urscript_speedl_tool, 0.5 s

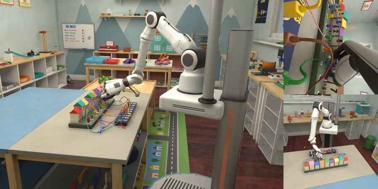R -262 517 1654, -59 64 50, -70 -9 -71, 0, tips 26 51 154, 26 80 157, 9 64 89, -15 61 79, -31 59 72. Base. Camera 1338, 0 28 96, 100 -2 0

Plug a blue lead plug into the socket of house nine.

speedl(in_tool([0.016, 0.026, -0.009, 0.00, 0.00, 0.00]), a=5)
rq_move(255)
set_thumb([-0.004, 0.003, -0.001])
set_index([0.000, 0.000, 0.000])
set_middle([0.000, 0.000, 0.000])
set_ring([0.000, 0.000, 0.000])
set_little([0.000, 0.000, 0.000])
set_base([0.000, 0.000, 0.000])
